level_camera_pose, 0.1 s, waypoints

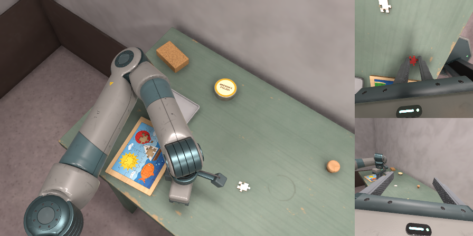R 320 673 -106, -6 7 100, 100 -4 6, 128. L -10 981 278, 0 100 0, -21 0 -98, 28. Camera 995, -3 89 46, 100 3 0
R580668223494507600600496506128 L497745319500600500479500402028

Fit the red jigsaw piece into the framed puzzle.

R580668224494507600600496506128 L496742322500600500478500402025
